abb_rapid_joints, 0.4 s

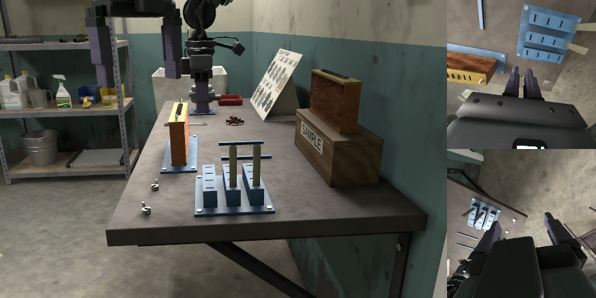R joints 16 -8 -32 86 7 -104 25, 463 2 315, 0 0 -100, 0 -100 0, 94. L joints 43 57 -96 110 -51 -37 1, 262 274 194, 0 0 -100, 77 -64 0, 15. Torso joints 760. Base. Camera 903 -254 374, -69 64 -33, 68 73 -2
T_ROB_R: MoveAbsJ [15.9,-7.9,-31.7,85.9,7.5,-103.6,25.3], vmax, fine, tool0;
T_ROB_R: g_MoveTo 94.0;
T_ROB_L: MoveAbsJ [43.1,57.4,-95.9,109.9,-50.6,-36.6,0.7], vmax, fine, tool0;
T_ROB_L: g_MoveTo 14.8;
Set_torso [759.7];
Set_base [0.0,0.0,0.0];

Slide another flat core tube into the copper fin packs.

T_ROB_R: MoveAbsJ [15.8,-7.9,-31.6,86.0,7.5,-103.7,25.2], vmax, fine, tool0;
T_ROB_L: MoveAbsJ [49.8,46.4,-93.1,96.0,-58.3,-29.5,2.2], vmax, fine, tool0;
Set_base [0.0,-0.1,0.0];
